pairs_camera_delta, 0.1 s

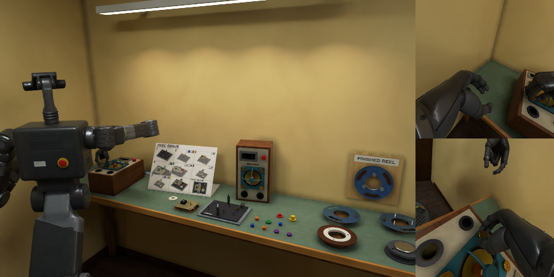R -665 167 2040, 3 96 27, -100 1 6, 14, tips 15 33 124, 24 62 125, 6 62 125, -10 40 60, -21 40 54. L -873 126 1946, 66 59 47, 42 23 -88, 29, tips 15 -25 124, 24 -68 125, 6 -69 126, -10 -40 66, -21 -39 60. Base. Camera 836, -2 -96 -26

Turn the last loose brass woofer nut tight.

R: position x=+0 y=+0 z=-1 rotation rx=+0.5 ry=+16.2 rz=+4.5 grip=-14 thumb thumb_x=+2 thumb_y=+13 thumb_z=-4 index index_x=-2 index_y=-7 index_z=-2 middle middle_x=+0 middle_y=-6 middle_z=-2 ring ring_x=+0 ring_y=+1 ring_z=-2 little little_x=+0 little_y=+0 little_z=-1 | L: position x=+0 y=+0 z=+0 grip=+1 thumb thumb_x=+0 thumb_y=+1 thumb_z=+0 middle middle_x=+0 middle_y=+0 middle_z=+0 ring ring_x=+0 ring_y=+0 ring_z=-1 little little_x=+0 little_y=+0 little_z=+0 | base forward=+0 left=+0 turn_left=+0.0
